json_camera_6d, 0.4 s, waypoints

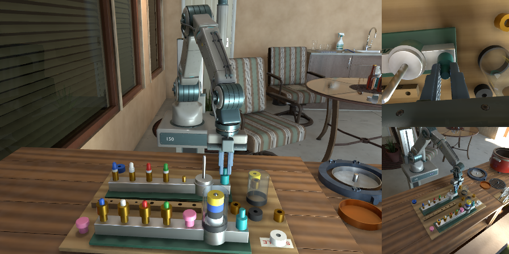R 102 128 844, 0 94 33, 100 2 -4, 12. Base. Camera 1308, 0 -94 -34
{"arm": {"position": [0.102, 0.128, 0.844], "rotation": [0.038, -0.329, 0.944, 0.999, 0.016, -0.035], "gripper": 0.012}, "base": [0.000, 0.000, 0.000]}

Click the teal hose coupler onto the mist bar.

{"arm": {"position": [0.103, 0.126, 0.843], "rotation": [0.038, -0.339, 0.940, 0.999, 0.013, -0.036], "gripper": 0.026}, "base": [0.000, 0.000, 0.000]}
